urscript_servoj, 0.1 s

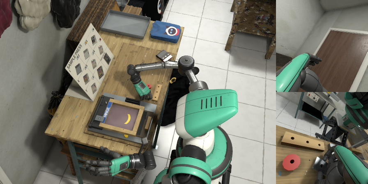R joints 94 68 -92 90 116 -108 -128, 403 -355 14, 0 -2 -100, -89 45 -1, 19, tips 17 22 107, 17 69 108, 6 44 66, -10 40 59, -21 40 53. L joints 57 14 8 144 -11 -93 67, 451 325 457, 99 -12 -9, -15 -89 -44, 96, tips 15 12 123, 21 -106 124, 4 -106 125, -13 -107 122, -28 -104 102. Torso joints 222. Base. Camera 166 878 1640, 14 -61 -78, -96 -26 4
servoj([1.6355, 1.1886, -1.5975, 1.5717, 2.0231, -1.8872, -2.2275]) # right
rq_move(204) # right
set_thumb([0.017, 0.022, 0.107]) # right
set_index([0.017, 0.069, 0.108]) # right
set_middle([0.006, 0.044, 0.066]) # right
set_ring([-0.010, 0.040, 0.059]) # right
set_little([-0.021, 0.040, 0.053]) # right
servoj([0.9876, 0.2445, 0.1358, 2.5167, -0.1947, -1.6219, 1.1639]) # left
rq_move(0) # left
set_thumb([0.015, 0.012, 0.123]) # left
set_index([0.021, -0.106, 0.124]) # left
set_middle([0.004, -0.106, 0.125]) # left
set_ring([-0.013, -0.107, 0.122]) # left
set_little([-0.028, -0.104, 0.102]) # left
set_torso([0.222])
set_base([0.000, 0.000, 0.0000])

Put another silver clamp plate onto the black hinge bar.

servoj([1.6495, 1.1917, -1.5831, 1.5756, 2.0323, -1.9107, -2.2152]) # right
rq_move(243) # right
set_thumb([0.016, 0.025, 0.105]) # right
set_index([0.018, 0.063, 0.106]) # right
set_middle([0.006, 0.044, 0.063]) # right
set_ring([-0.010, 0.041, 0.057]) # right
